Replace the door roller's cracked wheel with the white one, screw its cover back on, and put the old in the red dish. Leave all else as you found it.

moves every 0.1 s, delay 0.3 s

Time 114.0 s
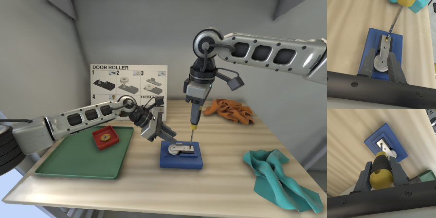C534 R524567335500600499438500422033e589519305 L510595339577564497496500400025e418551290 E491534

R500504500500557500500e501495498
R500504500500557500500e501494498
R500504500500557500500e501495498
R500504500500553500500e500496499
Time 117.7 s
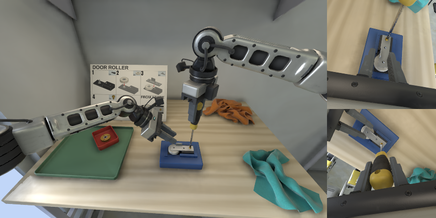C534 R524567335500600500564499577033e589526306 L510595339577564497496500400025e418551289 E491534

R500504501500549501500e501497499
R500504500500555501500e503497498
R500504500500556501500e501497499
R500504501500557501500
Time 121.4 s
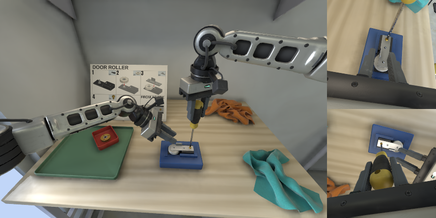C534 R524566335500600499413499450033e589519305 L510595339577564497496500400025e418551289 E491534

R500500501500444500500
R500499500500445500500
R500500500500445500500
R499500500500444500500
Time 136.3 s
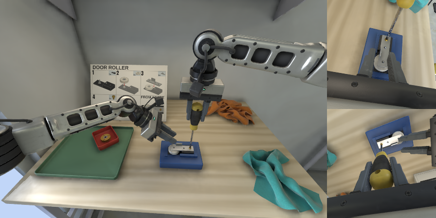C534 R524568335500600500406500535033e590521305 L510595339577564497496500400025e418551290 E491534

hold
hold
R500500500
R500496500500497500500
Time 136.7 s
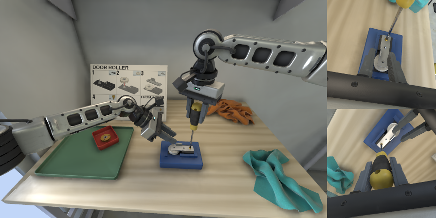C534 R524568335500600500421500561033e590520305 L510595339577564497496500400025e418551290 E491534

R500495500500478500500
R501497500500457500500
R501500500500446500500
R501500501500444500500
R501499500500445500500e498500501
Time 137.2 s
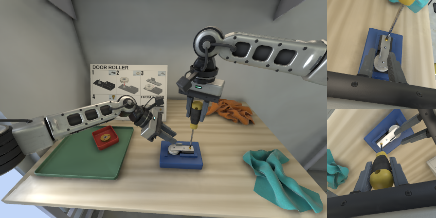C534 R524567335500600500409500541033e589520305 L510595339577564497496500400025e418551289 E491534

R500500500500445500500
R500500501500445500500
R500500501500445500500
R500499501500444500500
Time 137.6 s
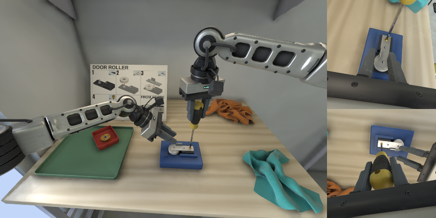C534 R524566335500600499413500451033e589522305 L510595339577564497496500400025e418551289 E491534

R500500500500444500500
R500500500500445500500
R500500501500445500500e500500500
R500500501500444499500
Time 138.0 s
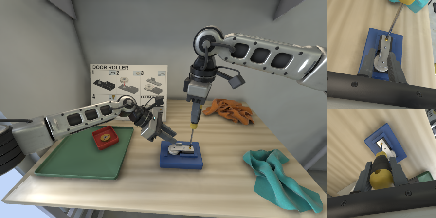C534 R525567335500600499478499402033e589524306 L510595339577564497496500400025e418551289 E491534

R499500500500444500500
R499500500500444500500
R500500500500445500500
R499499500500445500500
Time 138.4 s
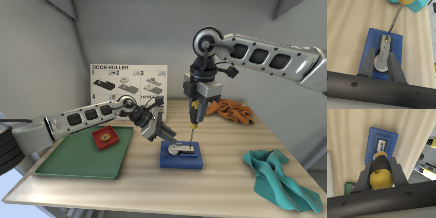C534 R524566336501600500558500419033e589525306 L510595339577564497496500400025e418551289 E491534

R499500500500444500500
R499500500500444500500e500500500
R500500500500445499500
R500499500500445499500
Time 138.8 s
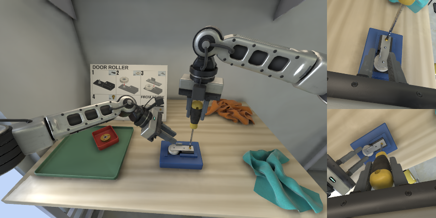C534 R524566336500600500599500489033e588527307 L510595339577564497496500400025e418551289 E491534

R499501499500447500500
R500504499500459500500
R500508500500476500500
R500506500500496500500
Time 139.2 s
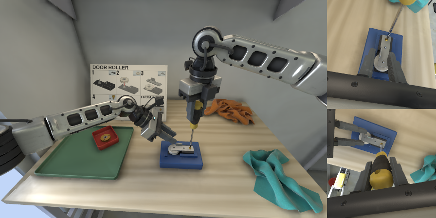C534 R524567336500600500582500558033e588528307 L510595339577564497496500400025e418551289 E491534

R500504500500514500500
R500504500500532500500
R500504501500545500500
R500504501500551501500e501496499
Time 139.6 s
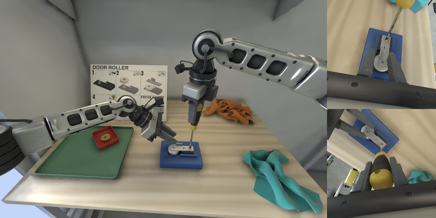C534 R524568336500600501568499573033e588529307 L510595339577564497496500400025e418551290 E491534

R501504501500552501500
R501504500500552501500
R500504500500553501500
R500504500500553500500
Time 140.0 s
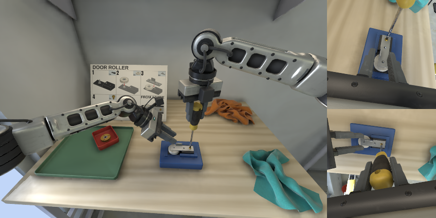C534 R524568336501600501599499512033e588527307 L510595339577564497496500400025e418551290 E491534

R500504500500553501500
R501504500500552501500
R501504500500552501500e501497499
R500504500500553501500e501497499
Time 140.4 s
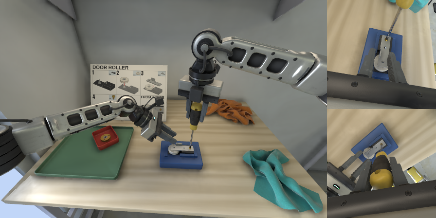C534 R524568336501600500579499439033e589527307 L510595339577564497496500400025e418551290 E491534

R500504500500553500500e501497499
R500504500500553500500
R500504500500553500500
R500504500500552501500
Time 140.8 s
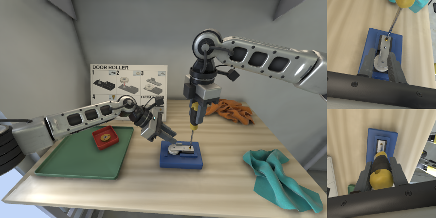C534 R525568336501600500514499401033e589525306 L510595339577564497496500400025e418551290 E491534

R500504500501552501500
R500504499501553500500
R500505500500553500500
R500505500500553500500e501496499
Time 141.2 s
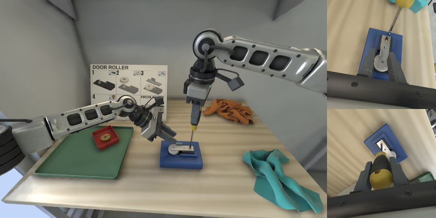C534 R525568335500600499449499414033e589525306 L510595339577564497496500400025e418551290 E491534

R500505500500552500500e502494498
R500505500500547500500e501498499
R500505501500541500500e502501499
R500505501500538500500e501498499
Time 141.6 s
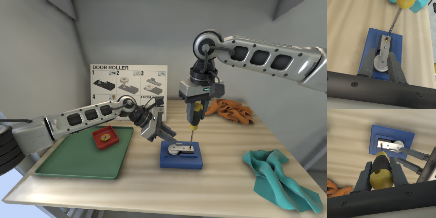C534 R524568335500600500402500482033e589523306 L509595339577564497496500400025e418552290 E491534

R500505500500537500500e502500499
R500505500500538500500e502500499
R500505501500536500500
R500505501500523500500
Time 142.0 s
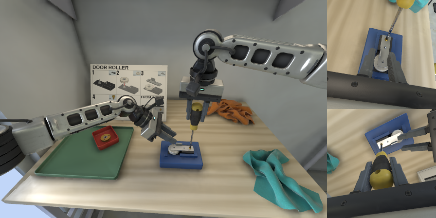C534 R524568335500600500405500530033e589522306 L510595339577564497496500400025e418551290 E491534

R500505501500510500500
hold
hold
R501503501500500500500 L498497500500500500531
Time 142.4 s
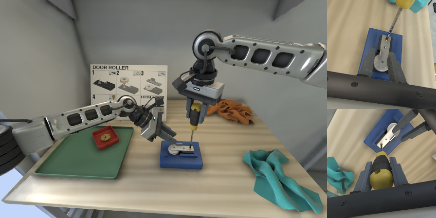C534 R524568335500600500422500562033e589521306 L510595339577564497496500400025e418551290 E491534

R501501501500496500500 L495493498500499499500
R501498500 L491488497500497498500
R500495500500499500500 L488483495500496497500
R499491500499500502500 L486480494501496496500
R497490499498501504500 L485479493500496496500
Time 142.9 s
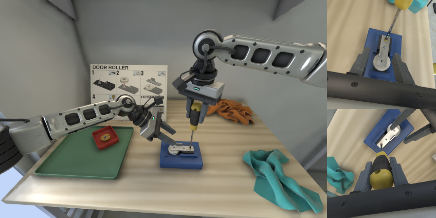C534 R524568335500600499419500559033e589522305 L508593338577563498497500400056e414550288 E491534

R495493499495504508500 L485479493500496496500
R493496498493507511500 L486479494500496496500
R492499498492508513500 L486479494500496496500
R491499498491508514500 L485479493500496496500
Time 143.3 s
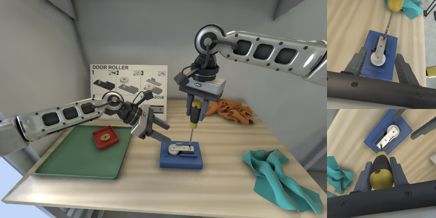C534 R523564335495600497420498560033e590521305 L502584336581559503504500400056e404547283 E491534

R491498498491508514500 L485479493500496496500
R491499498492508513500 L485479494500496496500
R491499498492509513500 L487480494500496496500
R491499498491509514500 L488482495500497496500
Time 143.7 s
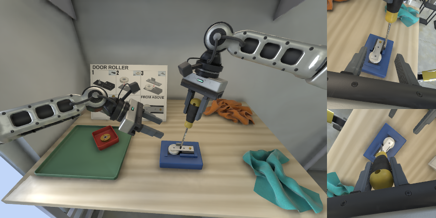C534 R520564334475596486429491570033e594526303 L495575333584554509510501401056e396545278 E491534

R492499498491508514500 L491485496500498497500
R492499499492508513500 L494488497500498498500
R491499499492508513500 L497490497500498498500
R491499499491508514500 L499493498
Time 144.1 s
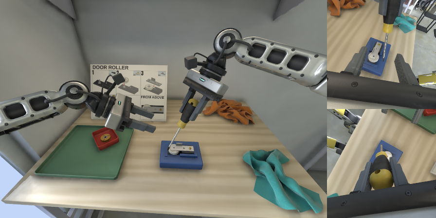C534 R516563333457588480439488579033e597529302 L490567331586550513515500401056e391543273 E491534

R492499499491508514500 L502497500500499499500
R492500499492508514500 L505499501
R492500499492508513500 L506500501
R493500500491508513500 L506500501
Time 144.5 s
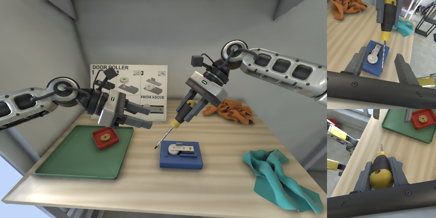C534 R512563332435572475454489588033e601536299 L489563329587547516518500402056e389542271 E491534

R493500500491509514500 L506500501
R492501500492508514500 L506500501
R493500500492508513500 L504500501
R494500501493507511500 L502500501
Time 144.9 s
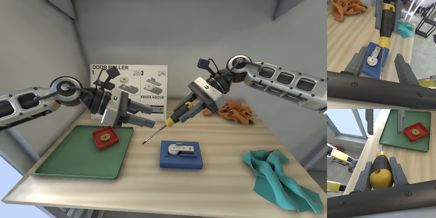C534 R509563332419554476467493594033e605542295 L491563330587547516518500402056e390542273 E491534

R496500501495505509500
R497501500496503506500 L501500500
hold
hold
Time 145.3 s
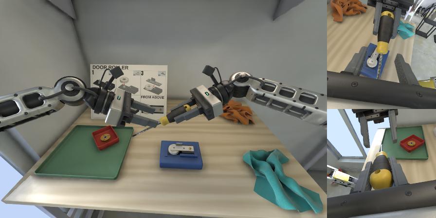C534 R506563333409536481479498598033e607547292 L493563330587547516518500402056e391542273 E491534

hold
L502501500500500500490
L505502501
L509504501501501500500
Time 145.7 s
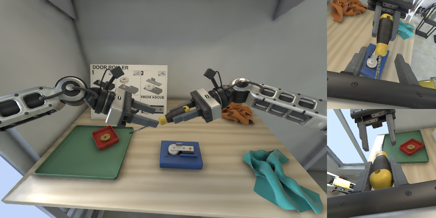C534 R505563332407532482481500598033e607547292 L493563330587547516518500402056e391542274 E491534

L512506502501501499500
L514506503
L514506502
L511505501
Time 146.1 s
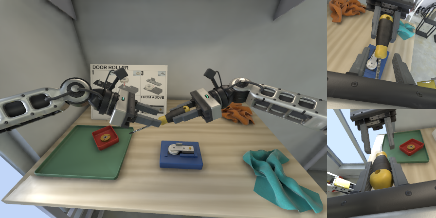C534 R505563332407532481481500598033e607547292 L497564331587546516517500402046e394543276 E491534

L507503501501500499500
L503501501
L501500500500500500500
L500500500
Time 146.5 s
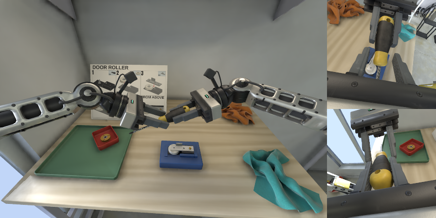C534 R505563332407532481481500598033e607547292 L501566332587546516517501402046e396544278 E491534

L500500500500500500460
L500500500500500500460
L500500500500500500462
hold
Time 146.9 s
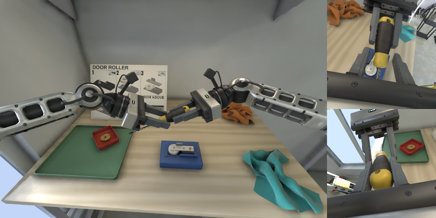C534 R505563332407532481481500598033e607547292 L502566332588545516517501402038e397544278 E491534

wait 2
R500499500500500500523
hold
R500500500
hold
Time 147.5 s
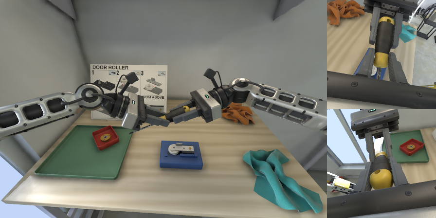C534 R505563332407532482481500598044e607547292 L502566332588545516517501402027e397544278 E491534

R503499500 L499500500
R508497501 L498500500
R518494503 L495501499
R529490506 L493502499
R537488507 L491503500e494498495
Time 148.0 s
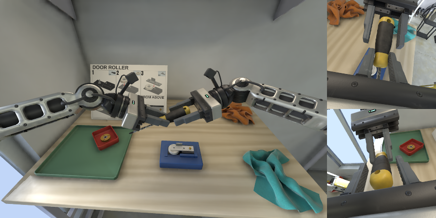C534 R506563332407532482481501598056e608547291 L502566332588545516517501402027e397544278 E491534

R541487507 L490504502500498501500e494498495
R540487507500500500534 L490504507499494502500e495497496
R536488507 L490506514499490502500e496490498
R528490505 L490506521499487503500e499485501
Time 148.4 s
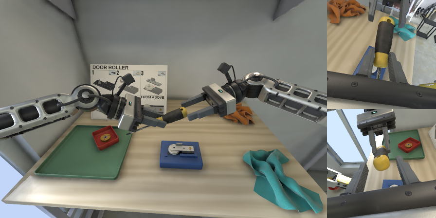C534 R519558335407532482481500598056e613544286 L498568332588546516518501402027e394544276 E491534

R519493504 L489507526498484504500
R510496502 L489507527498482504500
R504499501 L488507527498481504500
L486507526497481504500
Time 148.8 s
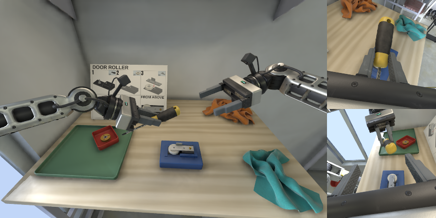C534 R534553338407532482481500598090e615542283 L494570339582549529533500406027e394539276 E491534

L483507524497481504500
L481507522497481504500
L480507521497482503500
L479508521497481503500
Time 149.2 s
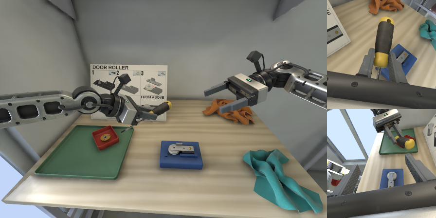C534 R535553338407532482481500598090e616542283 L489573349570555546555499417027e396531278 E491534

L478508519497481503500
L477507517498481502500
L475508514498481501500
L474508512498481501500e499506500
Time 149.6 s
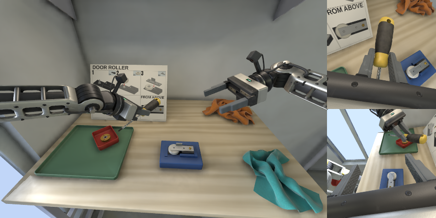C534 R535553338407532482481500598090e616542283 L479577359549561562578500438027e398526280 E491534

L473508511498481501500e501503501
L473508509498481501500
L473509507498481500500
L473508504498481500500
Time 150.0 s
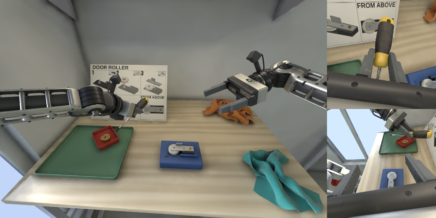C534 R535553338407532482481500598090e616542283 L468581365529564571593500462027e399529280 E491534

L472508501498481500500
L472508499498481500500
L472509498498481501500
L473508497498482501500e500501500
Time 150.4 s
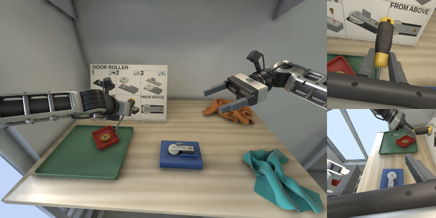C534 R535553338407532482481500598090e616542283 L456584368507566575600499490027e398532280 E491534

L475508494498482500500e500500500
L475508491499481500500e500502500
L475509489498481500500e500503500
L476508488498481499500e500502500
